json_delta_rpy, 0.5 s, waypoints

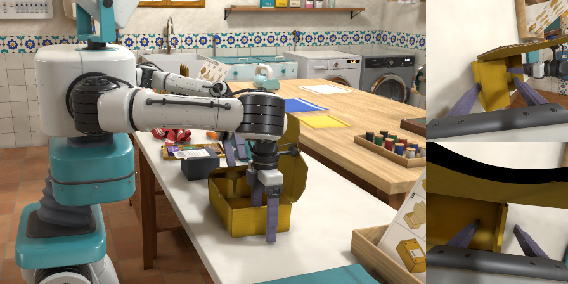R 449 -139 16, 0 -3 -100, -5 -100 3, 99. L 457 84 112, -3 -71 -70, -3 -70 72, 99. Base. Camera 1 -1149 578, 28 91 -29, 96 -29 1

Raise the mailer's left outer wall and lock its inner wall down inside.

{"right": {"position": {"x": -0.8, "y": -0.6, "z": -6.7}, "rotation": {"roll": -1.2, "pitch": 0.2, "yaw": -0.1}, "grip": 0.78}, "left": {"position": {"x": 1.5, "y": -8.2, "z": 9.2}, "rotation": {"roll": -10.4, "pitch": 0.6, "yaw": -0.1}}, "base": {"forward": -0.1, "left": 0.1, "turn_left": 0.0}}
